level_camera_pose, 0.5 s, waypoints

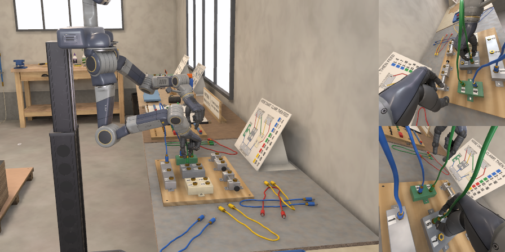R -14 573 1747, -9 99 7, 66 1 75, 7, tips 14 31 124, 16 63 126, 7 43 69, -10 40 60, -21 39 54. L 13 490 1934, -5 100 -6, -70 1 72, 14, tips 15 -26 124, 15 -67 125, 6 -43 74, -10 -40 66, -22 -39 59. Base. Camera 1524, 0 25 97, 100 1 0
R496643687491599507566501575007t500500500i500500500m500500500r500500500l500500500 L503623733495600494430501572014t500500500i500500500m500500500r500500500l500500500 B500500500

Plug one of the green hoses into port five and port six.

R496643687494600504566501575000t500508501i501489500m500500505r499500506l500501506 L503623733495600494431500572014i500499500l501499499 B501500500
